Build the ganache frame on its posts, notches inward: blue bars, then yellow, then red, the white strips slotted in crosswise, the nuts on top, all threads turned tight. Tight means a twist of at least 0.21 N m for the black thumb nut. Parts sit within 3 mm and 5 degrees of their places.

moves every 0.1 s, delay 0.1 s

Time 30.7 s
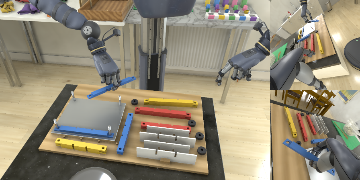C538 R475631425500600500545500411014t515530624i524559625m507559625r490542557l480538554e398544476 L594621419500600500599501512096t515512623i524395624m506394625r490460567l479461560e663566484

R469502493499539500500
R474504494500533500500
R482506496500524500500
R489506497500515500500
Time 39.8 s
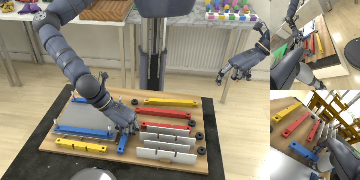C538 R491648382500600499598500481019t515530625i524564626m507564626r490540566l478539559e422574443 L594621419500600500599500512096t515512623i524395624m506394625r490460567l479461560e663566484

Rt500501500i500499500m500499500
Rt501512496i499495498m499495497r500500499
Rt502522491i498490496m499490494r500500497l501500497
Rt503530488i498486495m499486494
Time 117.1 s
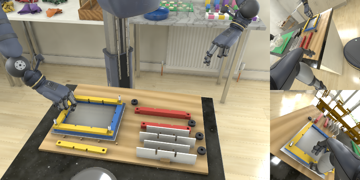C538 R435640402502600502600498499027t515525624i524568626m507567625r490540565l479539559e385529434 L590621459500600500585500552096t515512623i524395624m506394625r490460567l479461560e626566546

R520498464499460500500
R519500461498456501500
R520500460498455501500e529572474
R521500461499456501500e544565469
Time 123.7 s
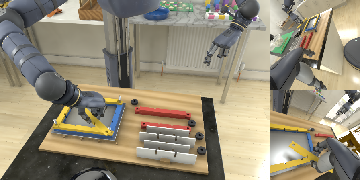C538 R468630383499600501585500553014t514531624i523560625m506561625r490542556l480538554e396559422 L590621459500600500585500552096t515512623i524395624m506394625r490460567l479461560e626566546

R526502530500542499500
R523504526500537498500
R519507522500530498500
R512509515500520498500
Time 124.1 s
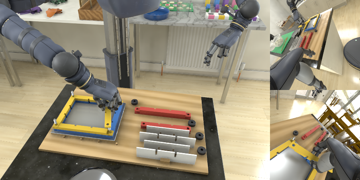C538 R479631395501600502600500498014t514531624i523560625m506561625r490542556l480538554e391551426 L590621459500600500585500552096t515512623i524395624m506394625r490460567l479461560e626566546

R508510508500511498500
R503508503500505499500
R501505501
R500502500
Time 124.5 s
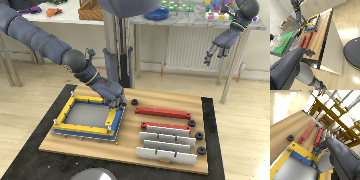C538 R481635398502600502599498483014t514531624i523560625m506560625r490542556l480538554e391552426 L590621459500600500585500552096t515512623i524395624m506394625r490460567l479461560e626566546

hold
hold
R500502501
R501504501
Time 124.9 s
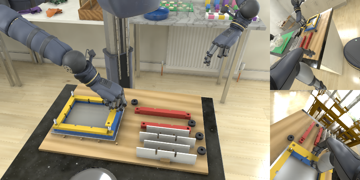C538 R482635398502600501599498483014t514531624i523560625m506560625r490542556l480538554e391552426 L590621459500600500585500552096t515512623i524395624m506394625r490460567l479461560e626566546

R501504500
R500503499
R500503500
R500504500
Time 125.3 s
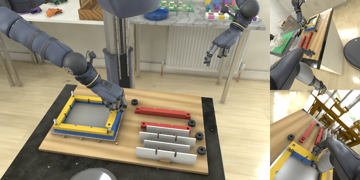C538 R482637398502600502599498483014t514531624i523560625m506561625r490542556l480538554e391554426 L590621459500600500585500552096t515512623i524395624m506394625r490460567l479461560e626566546

hold
hold
hold
R500504501
R500508501
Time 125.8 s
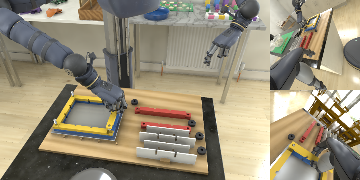C538 R482638398502600501599498483014t514531624i523560625m506561625r490542556l480538554e391554426 L590621459500600500585500552096t515512623i524395624m506394625r490460567l479461560e626566546

R501509501
R502507501
R501504501
R500502500
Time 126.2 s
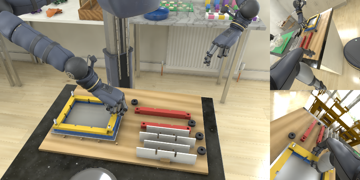C538 R482642398502600502599498483014t514531624i523560625m506560625r490542556l480538554e392557426 L590621459500600500585500552096t515512623i524395624m506394625r490460567l479461560e626566546

R499501500
R498501499
hold
R498502499
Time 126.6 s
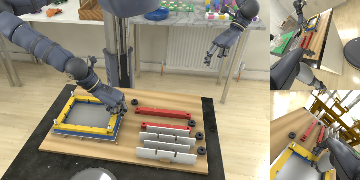C538 R482642398502600501599498483014t514531624i523560625m506560625r490542556l480538554e392556426 L590621459500600500585500552096t515512623i524395624m506394625r490460567l479461560e626566546

R500502500
R501502501
hold
hold
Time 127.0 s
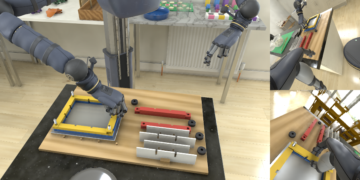C538 R482643398502600502599498483014t514531624i523560625m506560625r490542556l480538554e392557425 L590621459500600500585500552096t515512623i524395624m506394625r490460567l479461560e626566546

hold
R501502500501500499500
R501505500
R501506500
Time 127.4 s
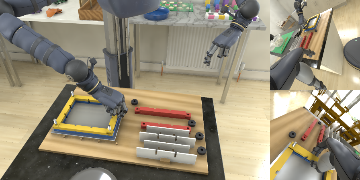C538 R482644398503600502599497483014t514531624i523560625m506560625r490542556l480538554e392558425 L590621459500600500585500552096t515512623i524395624m506394625r490460567l479461560e626566546

R501505500
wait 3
Rt501514496i499493498m500493497l499500500
Rt500501500i500499500m500499500l500500501
Rt500499500i500502500m500501500l501500500
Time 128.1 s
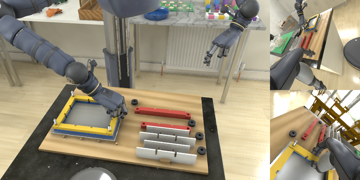C538 R482645398503600502599497483015t514530624i523561625m506561625r490542556l479538554e393559425 L590621459500600500585500552096t515512623i524395624m506394625r490460567l479461560e626566546

Rt500498500i500503500m500503500l501500500
R500501500t500497500i500504500m500504500
Rt501497500i500505500m500505500r500499502l500500501
Rt501497500m500504500r500497503l500500502
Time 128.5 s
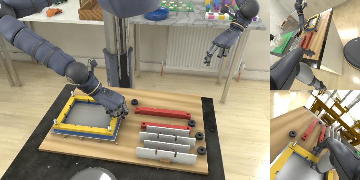C538 R482645398503600502599497483023t514526624i523565625m506565625r490542557l479538554e393559425 L590621459500600500585500552096t515512623i524395624m506394625r490460567l479461560e626566546

Rt501499500i500503500m500503500r500498506l500501504
Rr500499504
Rr500500503
R500498501r500500502l500500501
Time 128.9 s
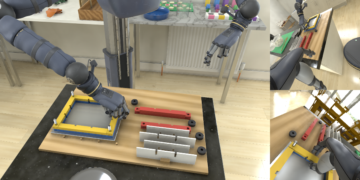C538 R482645398503600502599497483027t515525624i523568625m506568625r490540562l479538558e393559425 L590621459500600500585500552096t515512623i524395624m506394625r490460567l479461560e626566546

R500495500r500500502l500500501
R503492500500497500500r500500502
R508489501499492500500r500500502l500501501
R517489503499484501500r500500502
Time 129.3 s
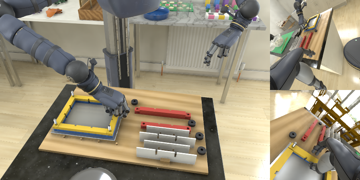C538 R484642399503600502599497489027t515525624i523568625m506568625r490540564l479539559e393559425 L590621459500600500585500552096t515512623i524395624m506394625r490460567l479461560e626566546

R526490505500474501500
R534493507500465501500
R541496508499459500500
R545498509499456500500
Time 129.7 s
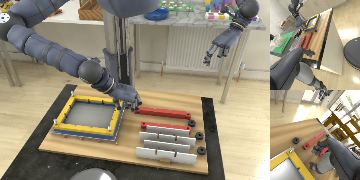C538 R497639401501600502593498536027t515525624i523568625m506568625r490540566l478539560e406572419 L590621459500600500585500552096t515512623i524395624m506394625r490460567l479461560e626566546

R545499509499455500500
R544498509499455500500
R543499509498456500500
R539501509498461500500
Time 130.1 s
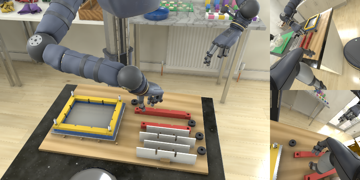C538 R516639405500600501552499586027t515525624i523568625m506568625r490540566l478539560e435583409 L590621459500600500585500552096t515512623i524395624m506394625r490460567l479461560e626566546

R531503508499468500500
R521503505499477500500
R512504503499487500500
R505504501500494500500
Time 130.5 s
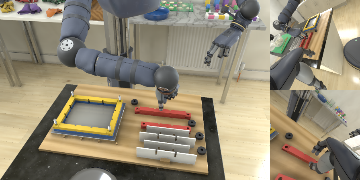C538 R527640407500600500518500598027t515525624i523568625m506568625r490540566l478539560e453584407 L590621459500600500585500552096t515512623i524395624m506394625r490460567l479461560e626566546

hold
R500500500500500500500
hold
hold
R499504500
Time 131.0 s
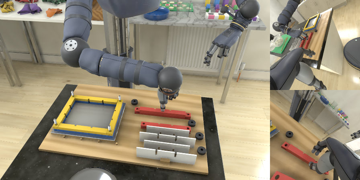C538 R527641407500600500517500599027t515525624i523568625m506568625r490540566l478539560e454584407 L590621459500600500585500552096t515512623i524395624m506394625r490460567l479461560e626566546

R499509500
R499514501500501500500
R499516501
R499514500
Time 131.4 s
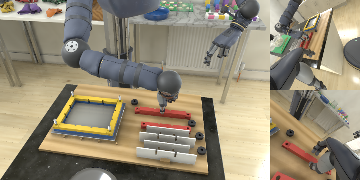C538 R527646407500600500518500598027t515525624i523568625m506568625r490540566l478539560e454586408 L590621459500600500585500552096t515512623i524395624m506394625r490460567l479461560e626566546

R500509500
hold
R500501500
hold
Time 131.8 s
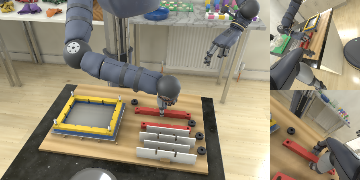C538 R527648407500600500518500598027t515525624i523568625m506568625r490540566l478539560e455586409 L590621459500600500585500552096t515512623i524395624m506394625r490460567l479461560e626566546

hold
Rt500504500i501496500m501496500
Rt500505500i501495500
Ri500495500m500495500
Rt500504500i500495500m500495500
Rt500504500i500495500m500495500
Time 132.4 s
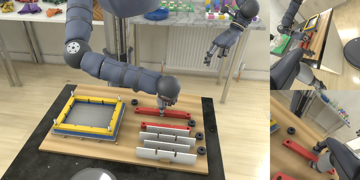C538 R527648407500600500518500598018t515529624i524563625m506563625r490540566l478539560e455586409 L590621459500600500585500552096t515512623i524395624m506394625r490460567l479461560e626566546

Rt500501500i500499500m500499500
Rt501512497i499496498m499496498r500500499l501500499
Rt502522492i498491496m499492495r500500497l501500497
R500500500t503528489i498487495m499488494
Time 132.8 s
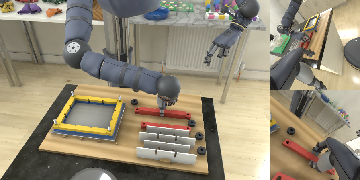C538 R527648407500600500518500598016t515531625i524562625m506562625r490540565l479539559e455586409 L590621459500600500585500552096t515512623i524395624m506394625r490460567l479461560e626566546

R500497500r500500497
R500492500t503526489i497485495m500486494r500500497l500500498
R500484500l501500498
R500479501r500500497l501501498
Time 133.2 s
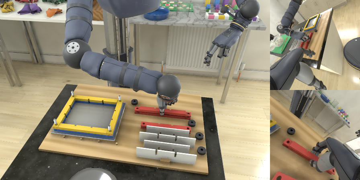C538 R527646407500600500518500598014t515532624i524561625m507562625r490540561l479539556e454585408 L590621459500600500585500552096t515512623i524395624m506394625r490460567l479461560e626566546

R500479500r500500497l500501498
R500484500
R500491500m498487494r500501498l500500498
hold
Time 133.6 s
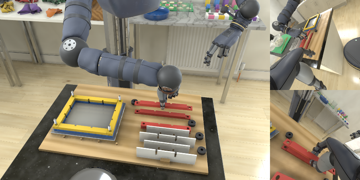C538 R527639407500600500518500598014t515532624i523561625m507561625r490540558l479540553e453583407 L590621459500600500585500552096t515512623i524395624m506394625r490460567l479461560e626566546

Rl500501498
Rr499501499
Rl501498502
Rl501498502
hold
Rl501499501
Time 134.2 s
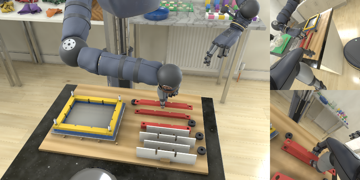C538 R527638407500600500518500598014t515532624i523561625m506561625r490541557l479538554e453583407 L590621459500600500585500552096t515512623i524395624m506394625r490460567l479461560e626566546

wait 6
R492499498
R482498494
R467496489
R455495485501499500500
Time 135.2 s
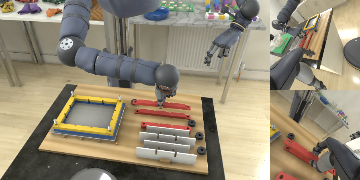C538 R522638405500600500518500598014t515532624i523561625m506561625r490541557l479538554e447582406 L590621459500600500585500552096t515512623i524395624m506394625r490460567l479461560e626566546

R442495480501499501500
R436494478501499501500
R433493477
R433493477502499501500
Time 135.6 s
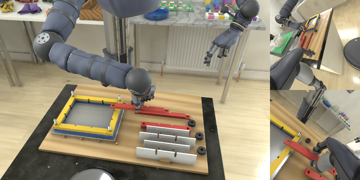C538 R497635397500600501516499599014t515532624i523561625m506561625r490541557l479538554e427575408 L590621459500600500585500552096t515512623i524395624m506394625r490460567l479461560e626566546

R432493477
R434494477
R440496479501499501500
R448498483
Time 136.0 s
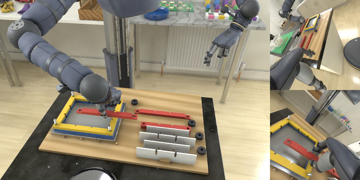C538 R468633388499600503516497599014t515532624i523561625m506561625r490541557l479538554e412568412 L590621459500600500585500552096t515512623i524395624m506394625r490460567l479461560e626566546

R463501487
R477503491
R489504496
R496504499
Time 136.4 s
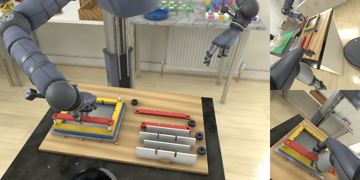C538 R454633383499600504515497599014t515532624i523561625m506561625r490541557l479538554e408565414 L590621459500600500585500552096t515512623i524395624m506394625r490460567l479461560e626566546

hold
hold
hold
R501501501
R501502501
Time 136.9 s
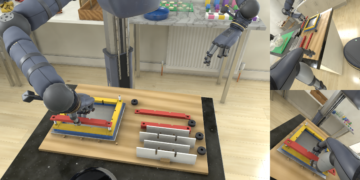C538 R453634383498600503515497599014t515532624i523561625m506561625r490541557l479538554e408566414 L590621459500600500585500552096t515512623i524395624m506394625r490460567l479461560e626566546

R501503501
R500502500
R500503500
R500504500
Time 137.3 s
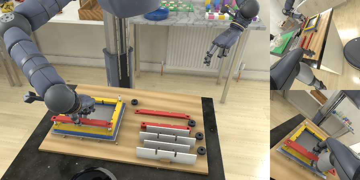C538 R453635383498600503515497599014t515532624i523561625m506561625r490541557l479538554e408566414 L590621459500600500585500552096t515512623i524395624m506394625r490460567l479461560e626566546

hold
hold
hold
R500504500
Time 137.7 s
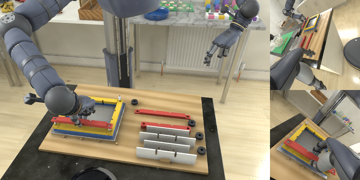C538 R453636383498600503515497599014t515532624i523561625m506561625r490541557l479538554e409566414 L590621459500600500585500552096t515512623i524395624m506394625r490460567l479461560e626566546

R500508500
R501509501
R501506502
R501504501
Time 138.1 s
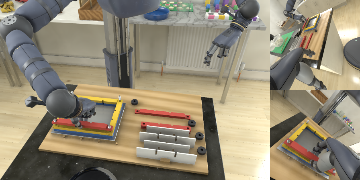C538 R453639383498600503515497599014t515532624i523561625m506561625r490541557l479538554e410568414 L590621459500600500585500552096t515512623i524395624m506394625r490460567l479461560e626566546

R500503500
R499502499
hold
R498501499
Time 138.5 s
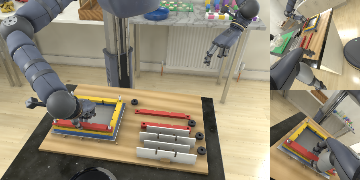C538 R453640383498600503515497599014t515532624i523561625m506561625r490541557l479538554e410568414 L590621459500600500585500552096t515512623i524395624m506394625r490460567l479461560e626566546

R498501499
R499501500
R501502500
R501504500
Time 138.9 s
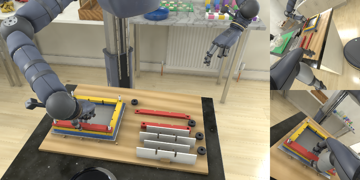C538 R453641383498600503515497599014t515532624i523561625m506561625r490541557l479538554e410568414 L590621459500600500585500552096t515512623i524395624m506394625r490460567l479461560e626566546

R501504500
hold
hold
hold
Rt501514496i499492498m500493498l500500501
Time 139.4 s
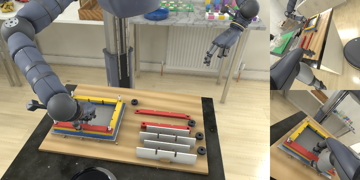C538 R453642383498600503515497599014t515532624i523561626m506561625r490541557l479538554e410569413 L590621459500600500585500552096t515512623i524395624m506394625r490460567l479461560e626566546

Rt500501500i500499500m500499500l500500501
Rt500498500i500501500m500501500l501500500
Rt500498500i500503500m500503500l501500500
Rt500497499i500504499m500504499
Rt500496500i500505500m500505500r500500502l500500501
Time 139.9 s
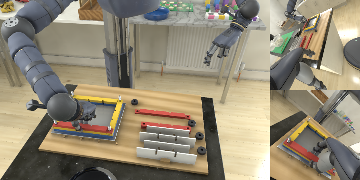C538 R453642383498600503515497599020t515529624i523564626m506564625r490541557l479538554e410569413 L590621459500600500585500552096t515512623i524395624m506394625r490460567l479461560e626566546

Rt500497500r500499504l500500503
hold
R500498500i501500500
R500496500r500499503l501500502
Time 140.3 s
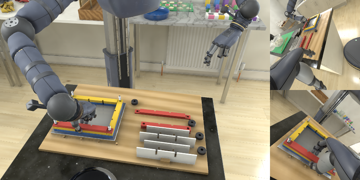C538 R453642383498600503515497599027t515526624i523568626m506568625r490540561l478538557e410569413 L590621459500600500585500552096t515512623i524395624m506394625r490460567l479461560e626566546

R500492501500502500500r500499503
R500488503500506500500
R499486507500515500500r500500502l500501501
R498486511500524500500
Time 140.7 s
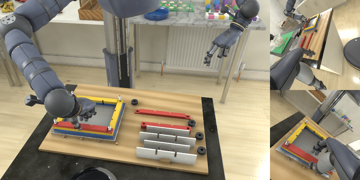C538 R453637384498600503525497597027t515526624i524568626m506568625r490539564l479538558e407566415 L590621459500600500585500552096t515512623i524395624m506394625r490460567l479461560e626566546

R499488515500533500500r500500502l500501501
R499491519500540499500r500501501
R499493520499544499500r500501501
R499493521499545500500
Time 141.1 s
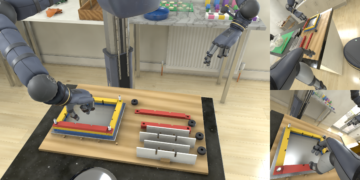C538 R453633391500600503572498569027t515526624i524568626m506568625r490540566l479539559e393553424 L590621459500600500585500552096t515512623i524395624m506394625r490460567l479461560e626566546

R499493521499546500500
R499494521499546500500
R499494521499546500500e488452523
R499494521499546500500
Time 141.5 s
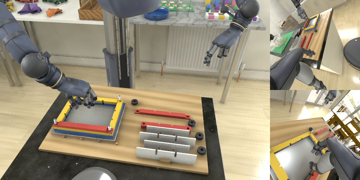C538 R453631400500600501600500509027t515526624i524568626m506568625r490540566l479539559e385531434 L590621459500600500585500552096t515512623i524395624m506394625r490460567l479461560e626566546

R501494518499540500500
R504496513500531500500
R508497508500524499500
R509499506500522500500
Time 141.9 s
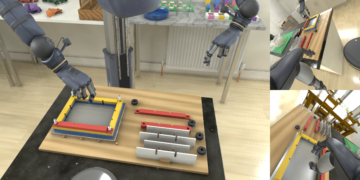C538 R454629406501600500592500460027t515526624i524568626m506568625r490540566l479539559e388518434 L590621459500600500585500552096t515512623i524395624m506394625r490460567l479461560e626566546

R516499505500523500500e522488478
R526501505499524500500e518504476
R530502505499524501500
R523503504500518501500
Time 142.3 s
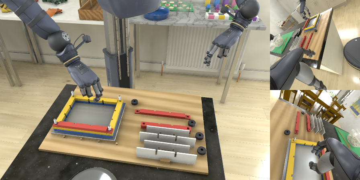C538 R464629408500600500573500432027t515526624i524568626m506568625r490540566l479539559e397518424 L590621459500600500585500552096t515512623i524395624m506394625r490460567l479461560e626566546

R515502501500511500500
R512501499500506499500e493521500
R511501500500505500500e491524502
R512501500500505500500e490527503
